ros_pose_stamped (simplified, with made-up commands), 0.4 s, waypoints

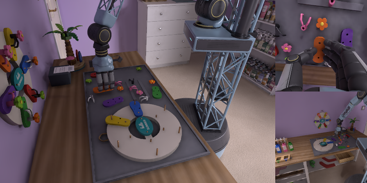R 636 356 57, 1 0 -100, -39 92 -1, 18, tips 0 -25 176, 30 16 178, 0 16 178, -30 18 179. Camera 417 1153 579, 5 -82 -57, -100 -6 1
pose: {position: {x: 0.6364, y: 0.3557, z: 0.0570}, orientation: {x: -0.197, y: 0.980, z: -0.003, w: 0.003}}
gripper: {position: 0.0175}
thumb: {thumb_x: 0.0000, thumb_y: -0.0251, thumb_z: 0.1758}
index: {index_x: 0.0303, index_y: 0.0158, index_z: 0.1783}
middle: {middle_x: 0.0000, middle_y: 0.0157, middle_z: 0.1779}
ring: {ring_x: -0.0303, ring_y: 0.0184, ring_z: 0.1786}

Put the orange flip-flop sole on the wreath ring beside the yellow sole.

pose: {position: {x: 0.5786, y: 0.4830, z: 0.1040}, orientation: {x: -0.289, y: 0.957, z: -0.003, w: 0.002}}
gripper: {position: 0.0025}
thumb: {thumb_x: 0.0000, thumb_y: -0.0125, thumb_z: 0.1717}
index: {index_x: 0.0303, index_y: 0.0097, index_z: 0.1762}
middle: {middle_x: 0.0000, middle_y: 0.0106, middle_z: 0.1759}
ring: {ring_x: -0.0303, ring_y: 0.0113, ring_z: 0.1763}
